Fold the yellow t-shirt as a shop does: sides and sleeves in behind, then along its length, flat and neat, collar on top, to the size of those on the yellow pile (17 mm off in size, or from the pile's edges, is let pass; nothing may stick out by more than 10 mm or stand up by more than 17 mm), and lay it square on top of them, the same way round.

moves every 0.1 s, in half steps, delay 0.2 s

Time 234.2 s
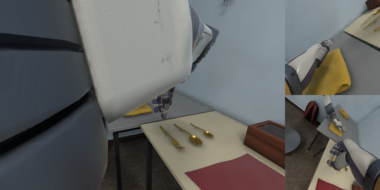C518 R515550346500600500471500596027t515526625i521568626m504568626r488568621l473570609e485505255 L493590443545588516417548471030t555396574i527357597m504347602r482355598l460376584e383556477

L468500536500490500500 B500500476
L468500536500490500500 B500500476
L468500536500490500500 B500500476
L469502537499490502500 B500500475
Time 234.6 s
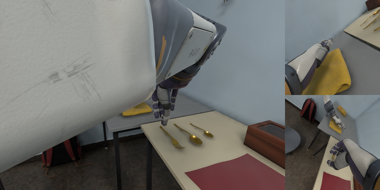C518 R514550335500600500479500598027t515526625i521568626m504568626r488568621l473570609e475506246 L493590443546588515417548471030t555396574i527357597m504347602r482355598l460376584e385555481

L471500535500490500500e469490511 B500500476
L469500534502490501500e470488513 B500500477
L468500536502490501500e468490513 B500500477
L469502534500490500500 B500500476
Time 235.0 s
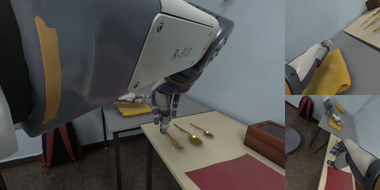C518 R512550325500600500487500599027t515526625i521568626m504568626r488568621l473570609e467505239 L493590443545588516417548471030t555396574i527357597m504347602r482355598l460376584e388553483

L472500534500492500500 B500500477
L472500534500492500500 B500500478
L472500534500490500500 B500500479
L473500532500490500500 B500500479
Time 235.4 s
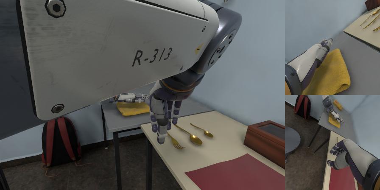C518 R510550316500600500494500600027t515526625i521568626m504568626r488568621l473570609e459505234 L493590443545588516417548472030t555396574i527357597m504347602r482355598l460376584e390552485

L474500531500492500500 B500500479
L474500531500492500500e473486512 B500500480
L474500528500492500500 B500500481
L477500527500492500500 B500500481
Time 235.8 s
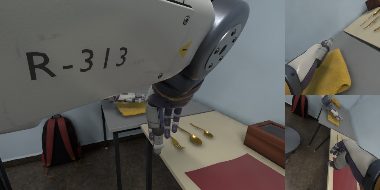C518 R507550308500600500500500600027t515526625i521568626m504568626r488568621l473570609e451506229 L493590443546588515417548471030t555396574i527357597m504347602r482355598l460376584e392550487

L477500527499492502500 B500500481
L478500526500494500500 B500500483
L478502526502494501500 B500500484
L479502524502492501500 B500500484
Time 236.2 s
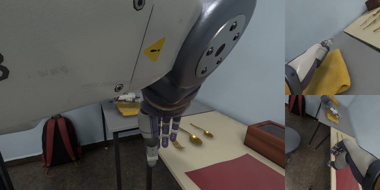C518 R505550302500600500505500600027t515526625i521568626m504568626r488568621l473570609e446506226 L493590443545588515417548471030t555396574i527357597m504347602r482355598l460376584e394549488

L479500524500492500500 B500500484
L482498521500494500500 B500500485
L483498522500496500500 B500500486
L483500520500496500500 B500500487
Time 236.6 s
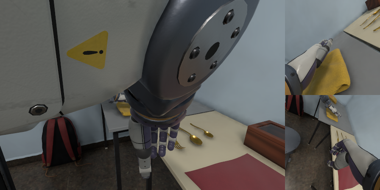C518 R502550295500600500511500599027t515526625i521568626m504568626r488568621l473570609e438506223 L493590443545588516417548471030t555396574i527357597m504347602r482355598l460376584e395547490

L484502518500494500500 B500500488
L485500516500494500500 B500500489
L487500518500496500500 B500500489
L488500516500496500500e488486506 B500500490
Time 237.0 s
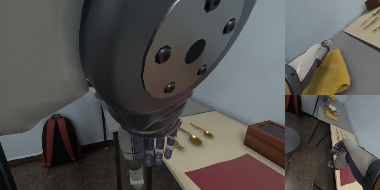C518 R500550291500600500514500599027t515526625i521568626m504568626r488568621l473570609e434506221 L493590442545588516417548471030t555396574i527357597m504347602r482355598l460376584e396546490

L489500514 B500500491
L490500513500496500500 B500500492
L490502510 B500500493
L491500508500498500500 B500500494
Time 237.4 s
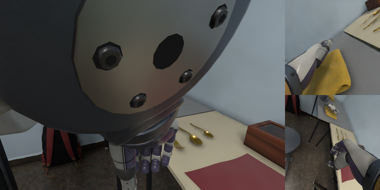C518 R498550288500600500517500599027t515526625i521568626m504568626r488568621l473570609e430505220 L493590443545588515417548472030t555396574i527357597m504347602r482355598l460376584e398543491

L494500508500498500500 B500500495
L495500506 B500500496
L496500505 B500500497
L498500503500498500500 B500500498
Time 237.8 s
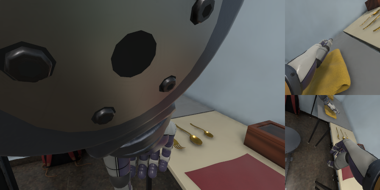C518 R497550286500600500519500598027t515526625i521568626m504568626r488568621l473570609e427505219 L493590443546588515417548472030t555396574i527357597m504347602r482355598l460376584e398542491

L499500502
hold
hold
L499510502
L498520503
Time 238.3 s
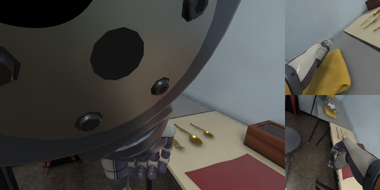C518 R497550285500600500519500598027t515526625i521568626m504568626r488568621l473570609e427505219 L493590443545588516417548471030t555396574i527357597m504347602r482355598l460376584e399542491

L499526504
L498528506
L498534506
L498534506
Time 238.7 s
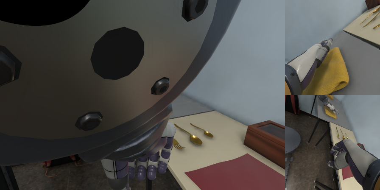C518 R497550285500600500519500598027t515526625i521568626m504568626r488568621l473570609e427505219 L493594443545588516417548471030t555396574i527357597m504347602r482355598l460376584e398544491

L498534503
L498532503
L499530502
L499526502
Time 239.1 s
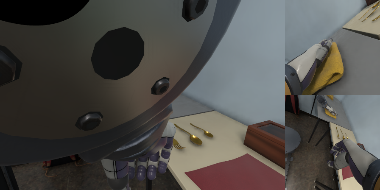C518 R497550286500600500519500598027t515526625i521568626m504568626r488568621l473570609e427505219 L493602444545588515417548471030t555396574i527357597m504347602r482355598l460376584e397547490

L500522500
L500518500
L499510494
L497506490t501500500
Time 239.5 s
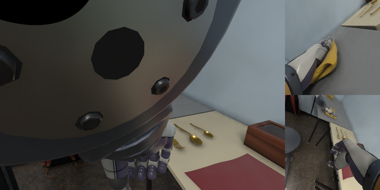C518 R497550285500600500519500598027t515526625i521568626m504568626r488568621l473570609e427505219 L493607445546588516417548471029t555396574i527357597m504347602r482355597l460376584e398549489

L496504485e512504497
L496504479r500501500
L495504476i500500501
L494504475l499500498
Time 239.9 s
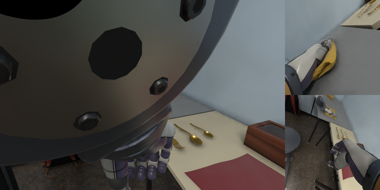C518 R497550285500600500519500598027t515526625i521568626m504568626r488568621l473570609e427505219 L492607442546588516417548471029t556396574i527357596m504346602r482355597l460376584e399550489

L494504475
L497504475
L497504475l500500497
L497504478r500500501l500499496
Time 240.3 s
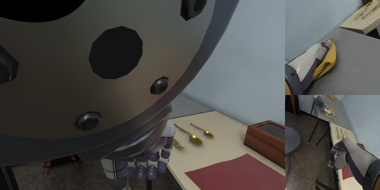C518 R497550285500600500519500598027t515526625i521568626m504568626r488568621l473570609e427505219 L491607438546588515417548471030t556396574i527356597m504346602r482355597l460377585e401552487

L496504482l500498495
L496504485l500500499
L497504490i500501501l500499499
Lr500501501l500499501
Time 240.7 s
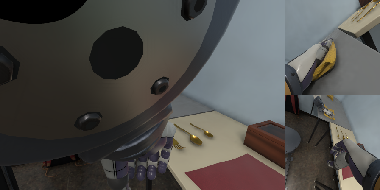C518 R497550285500600500519500598027t515526625i521568626m504568626r488568621l473570609e427505219 L490607433546588515417548471030t556396574i527356597m504346602r482355597l459375581e403555486

Ll500499501
Lr500501501l500502503
Ll501503504
Lr500501501
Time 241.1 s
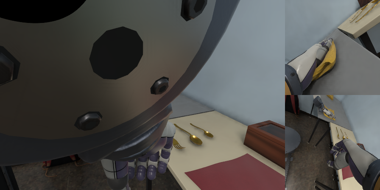C518 R497550285500600500519500598027t515526625i521568626m504568626r488568621l473570609e427505219 L490607433546588515417548471029t556396574i527357597m504346602r482355597l459374581e403555485

Lt499500500i500501500
Ll500501502
L499504494
L498504489t501500500l500502502
L496504485
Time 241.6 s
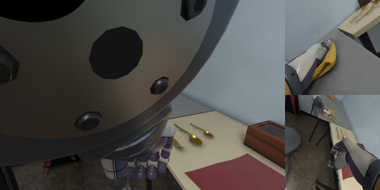C518 R497550285500600500519500598027t515526625i521568626m504568626r488568621l473570609e427505219 L490607432546588515417548471029t554396574i527357597m504346602r482356598l460376584e403555485

L494504481
L495504476i500500501
L495504474l501500500
L493504472t501500500
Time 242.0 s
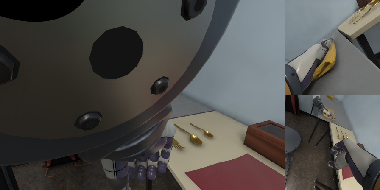C518 R497550285500600500519500598027t515526625i521568626m504568626r488568621l473570609e427505219 L490607429546588515417548471029t556396574i527357596m504346602r482356598l460378585e404558484

L495504471e518514486
L494504468t502501500r501500500
L494504468t500501500
L493504470
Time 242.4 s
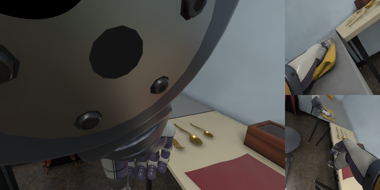C518 R497550285500600500519500598027t515526625i521568626m504568626r488568621l473570609e427505219 L489607423546588515417548471030t557396574i527356597m504346602r482356598l460377585e408561481

L495504471t499500500
L495504471t498499500
L493504472t498499501l500501501
L493504472t499500500r499500500
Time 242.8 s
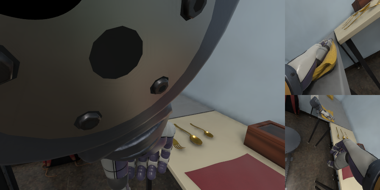C518 R497550285500600500519500598027t515526625i521568626m504568626r488568621l473570609e427505219 L487607417546588515417548471030t556397574i527357597m504346602r483355597l461377585e410565477

L495504476
L497504478t501500500
L496504482e515506486
L498496486e513502492
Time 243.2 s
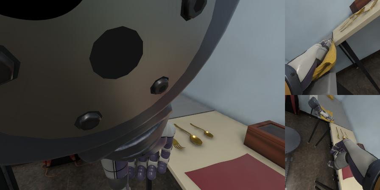C518 R497550285500600500519500598027t515526625i521568626m504568626r488568621l473570609e427505219 L486607412546588515417548471029t554396574i527357597m504346602r482355597l460377585e412568475

L499484492
L500472497
L501460498
L500454500l500499500
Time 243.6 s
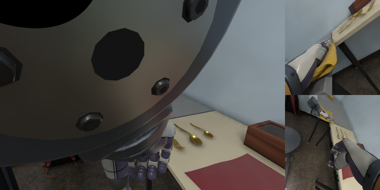C518 R497550285500600500519500598027t515526625i521568626m504568626r488568621l473570609e427505219 L486605409545588515417548471029t556396574i527357597m504347602r482355597l460378586e414568473

L501450498i500500499
L501446498e520484503
L501446498l500500499e523482503
L501446498l499499498
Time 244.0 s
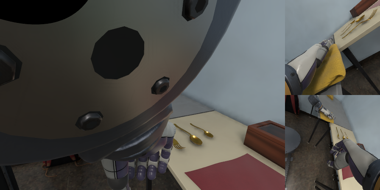C518 R497550285500600500519500598027t515526625i521568626m504568626r488568621l473570609e427505219 L486596409546588515417548471029t556396574i527357597m504347602r482355597l460377585e415567474

L501446498
L501448498l500498498
L500452497
L500458497
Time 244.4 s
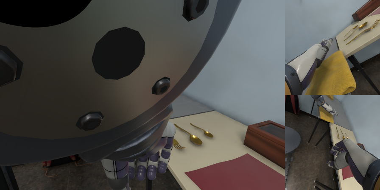C518 R497550285500600500519500598027t515526625i521568626m504568626r488568621l473570609e427505219 L486583409545588516417548471029t556396574i527357596m504347602r482355597l460378587e421563474

L501464498l499499498e521486498
L503476500
hold
L500498500l500499499
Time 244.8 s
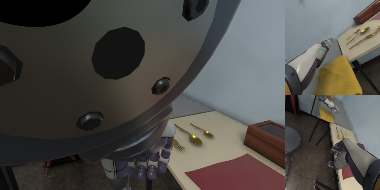C518 R497550285500600500519500598027t515526625i521568626m504568626r488568621l473570609e427505219 L486575408546588516417548471029t556396574i527357596m504347602r482355597l460377585e425561473

hold
hold
Lt503502501i500501503l500499498
Lt517517510i498509511m500507507r501502502l500500499
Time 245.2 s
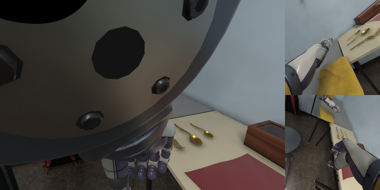C518 R497550286500600500519500598027t515526625i521568626m504568626r488568621l473570609e427505219 L486574408546588516417548471029t555396574i527357596m504347602r482355597l460377586e425561473

Lt522545528i497518517m500519515r502511511l502503503
Lt503574543i495528521m500534520r504524519l505507508
Lt462591541i496527517m500533516r504531520l509512511
Lt440577524m500528509r503521512l509513511
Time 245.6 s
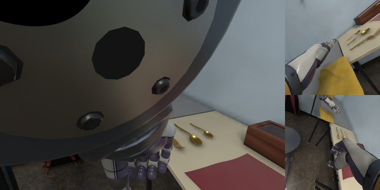C518 R497550285500600500519500598027t515526625i521568626m504568626r488568621l473570609e427505219 L486574408546588516417548471037t570411584i525365606m504354609r483358600l461379588e425561473

Lt452545506i499511505r502515506
Lt476521497r501508503l503505504
Lt491508498l501502502
Lt496502500i500502501m500502500r500504501l501502502
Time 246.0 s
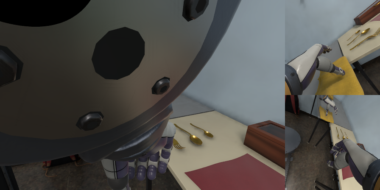C518 R497550285500600500519500598027t515526625i521568626m504568626r488568621l473570609e427505219 L486574408546588516417548471096t524505625i521392623m504391625r487387620l470393600e425561473

L501498498502504504500t497484501i500517502m500513500r500513500l501510505
L504494495505508506500t499489501i500516501
L505492494507512508500t500487500m500511500r500510499l501506503
L504494491507514510500t500489500i500509499m500512500r500511500l501507503
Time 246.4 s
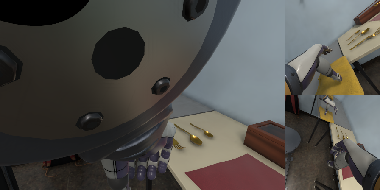C518 R497550285500600500519500598027t515526625i521568626m504568626r488568621l473570609e427505219 L487574408544588516416547473086t515503625i521404626m504400626r487400622l472401605e426560474

L506492492509516512500t500494500i500505500m500512500r500511500l501511503
L506492492509518512500t500494500i500506500m500505500r500505500
L504492491510518513500t500499500i500501500r500504500
L504494491512520514500t500492500i500504500m500500499
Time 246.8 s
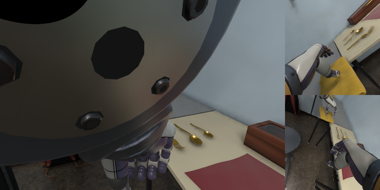C518 R497550285500600500519500598027t515526625i521568626m504568626r488568621l473570609e427505219 L488572406539590517410542486062t515492624i521415625m504415626r487414622l473412609e428556475

L506492489511520516500t500501500i500501500m500501500
L506494489511522516500t500493500i500505500m500503500
L505494486511522516500t500502500i500499500e516472505
L505494486512524517500
